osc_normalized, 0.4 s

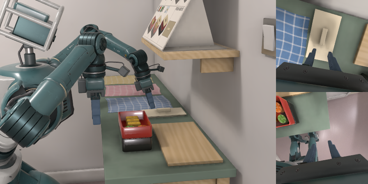R 235 -322 964, -1 0 -100, 0 -100 0, 40. L 494 162 850, 25 -1 -97, -5 -100 0, 39. Base. Camera 193 -1305 1281, 16 96 -24, 99 -17 -2

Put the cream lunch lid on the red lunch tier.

[0.000, 0.000, 0.000, 0.000, 0.000, 0.000, 0.27, 0.132, 0.015, -0.029, 0.004, -0.009, -0.006, 0.28, 0.000, 0.000, 0.000]
